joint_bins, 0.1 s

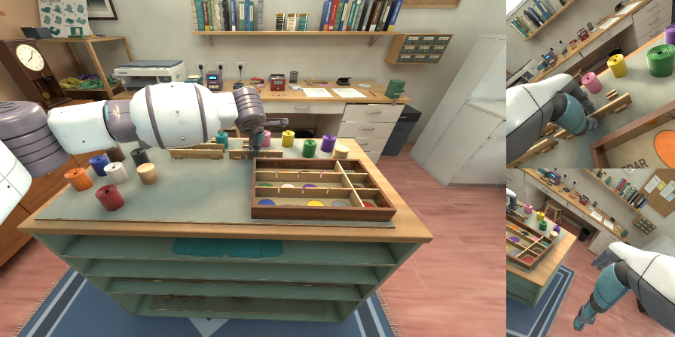R joints 36 81 48 116 88 -103 20, 511 -557 336, 0 0 -100, 100 0 0, 119, tips 21 -14 152, 30 130 154, 6 130 155. L joints 125 33 -92 98 50 -74 74, 867 38 45, 8 0 -100, -100 -5 -8, 4, tips 22 -44 153, 30 -67 155, 6 -68 155. Torso joints 289. Base. Head 4 38. Camera 262 6 431, 79 6 -61, 7 -100 0

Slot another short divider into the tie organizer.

128 128 128 128 128 128 128 255 128 128 128 128 128 128 128 128 128 128 128 128 128 128 128 128 0 128 125 127 128 130 127 128 129 128 128 128 128 128 128 128
